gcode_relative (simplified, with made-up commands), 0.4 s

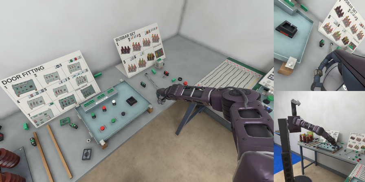R 590 -223 69, 0 0 -100, 98 21 0, 8, tips 15 24 91, 15 52 92, 6 37 53, -8 34 49, -18 34 44. Base. Head -9 49. Camera 129 -15 714, 65 -10 -75, -15 -99 0

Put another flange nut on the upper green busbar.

G91 G1 X9.1 Y59.0 Z58.9 A-0.1 B0.0 C11.3 S0.0
M100 (middle) 0.0 0.9 -1.0
M100 (ring) 0.0 0.9 -0.9
M100 (little) -0.3 0.9 -0.8
